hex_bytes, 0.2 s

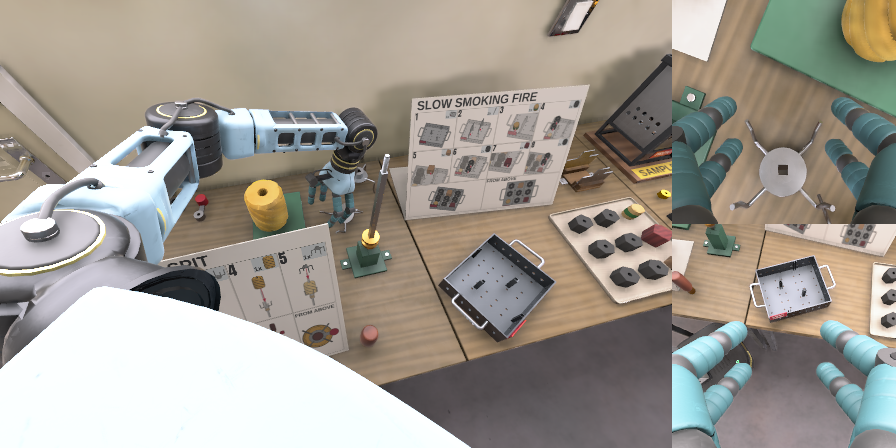R 457 297 1, -25 77 59, 92 0 39, 53, tips 19 -35 131, 19 34 131, -19 35 131, -19 -35 131. L -24 582 417, -29 93 -21, -58 0 82, 69, tips 19 42 131, 19 -42 131, -19 -42 131, -19 42 131. Base. Head 32 57. Camera 675, 0 84 54, 100 0 0

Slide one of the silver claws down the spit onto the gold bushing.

80080080080080080086180080080080080080080080080080080080076C7F9849800800800627800800800800800800800800800800800800800800800800800
